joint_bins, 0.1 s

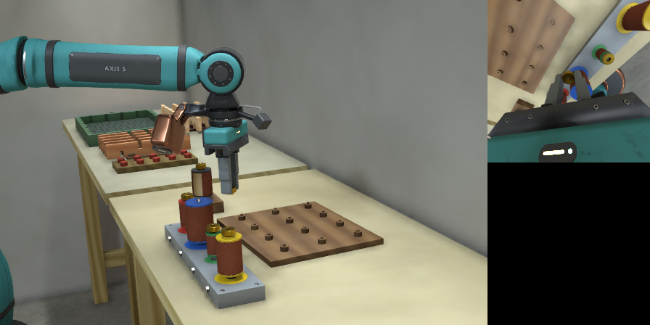R joints 14 -9 104 0 85 -162, 550 -125 147, 0 0 -100, -54 -84 0, 22. Camera 338 -1430 517, 18 95 -24, 98 -19 -5

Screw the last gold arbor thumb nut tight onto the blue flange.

127 124 132 127 129 126 0
